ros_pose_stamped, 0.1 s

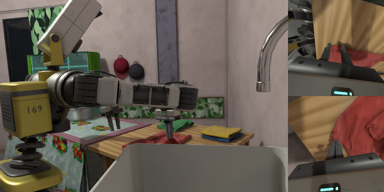R 473 -172 89, 0 -8 -100, 4 100 -8, 2. L 393 126 95, 5 -15 -99, 100 1 5, 31. Base. Camera -324 -832 400, 69 71 -12, 71 -70 -5
right_pose: {position: {x: 0.4731, y: -0.1722, z: 0.0886}, orientation: {x: -0.018, y: -0.999, z: 0.041, w: 0.001}}
right_gripper: {position: 0.0021}
left_pose: {position: {x: 0.3933, y: 0.1261, z: 0.0954}, orientation: {x: 0.704, y: 0.706, z: -0.033, w: 0.072}}
left_gripper: {position: 0.0312}
base: {forward: 0.0000, left: 0.0000, turn_left: 0.000}

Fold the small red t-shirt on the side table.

right_pose: {position: {x: 0.4721, y: -0.1438, z: 0.1045}, orientation: {x: -0.018, y: -0.998, z: 0.055, w: 0.000}}
right_gripper: {position: 0.0000}
left_pose: {position: {x: 0.3932, y: 0.1334, z: 0.0964}, orientation: {x: 0.704, y: 0.706, z: -0.033, w: 0.071}}
